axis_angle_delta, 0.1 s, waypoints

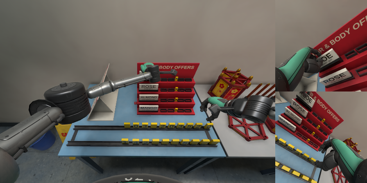R 379 -330 206, 1 0 -100, 100 0 1, 35, tips 15 22 124, 23 72 125, 6 72 125, -10 40 66, -21 39 60. L 647 -72 229, 37 4 -93, -92 -7 -37, 0, tips 19 -60 114, 22 -79 127, 6 -36 72, -10 -40 66, -22 -39 60. Base. Head 0 46. Camera 83 -1 669, 69 0 -72, 0 -100 0

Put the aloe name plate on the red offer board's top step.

right position: 0.0 0.0 0.1; rotation: -0.10 -0.90 0.43 0.5; gripper: 3.5; thumb: 0.0 0.0 0.0; middle: 0.1 0.0 0.0; ring: 0.0 0.0 0.0; little: 0.0 0.0 0.1
left position: 0.6 0.2 -0.2; rotation: -0.26 -0.96 -0.13 0.7; thumb: 0.1 -1.0 -0.7; index: -0.1 0.7 -0.1; middle: 0.0 0.1 0.1; ring: 0.0 -0.1 -0.1; little: 0.0 0.0 0.0
base: 0.0 0.1 0.0
head: 0.3 -0.2
